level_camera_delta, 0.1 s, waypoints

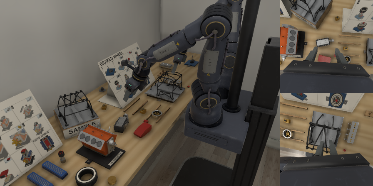R 191 584 1276, -26 96 6, 26 1 97, 18. L -63 551 934, -37 90 24, 53 -1 85, 60. Base. Camera 751, -1 50 87, 100 3 0

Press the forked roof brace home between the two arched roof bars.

R526472569501500499540 L501500500499499500500 B500501500
